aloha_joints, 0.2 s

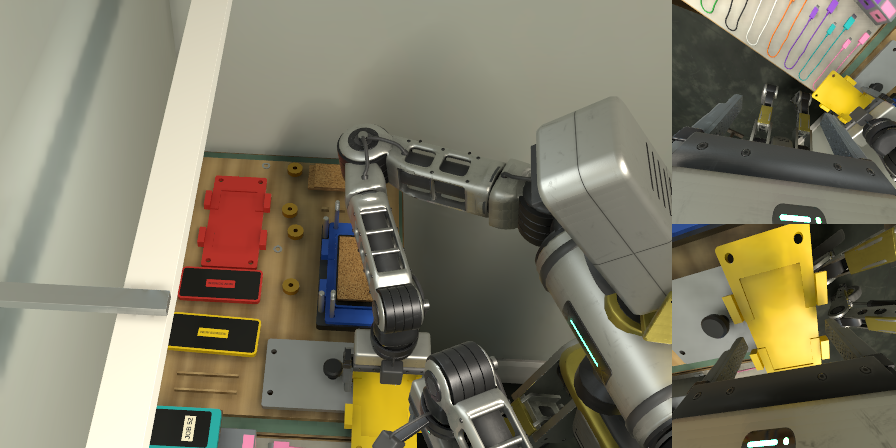R joints 80 48 -90 132 -100 89 14, 311 -149 877, 0 0 -100, -94 35 0, 109. L joints 109 30 -81 111 -67 101 -95, 347 75 1076, 0 0 -100, 0 -100 0, 110. Torso joints 378. Base. Camera 655 486 2103, -23 -60 -76, -95 31 4
[1.908, 0.521, -1.416, 1.937, -1.175, 1.757, -1.665, 1.00, 1.388, 0.846, -1.564, 2.300, -1.745, 1.558, 0.241, 0.99, 0.378, 0.000, 0.000, 0.000]

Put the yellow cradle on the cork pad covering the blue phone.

[1.908, 0.521, -1.416, 1.937, -1.175, 1.757, -1.665, 1.00, 1.355, 0.845, -1.587, 2.291, -1.795, 1.534, 0.237, 0.99, 0.378, 0.000, 0.000, 0.000]
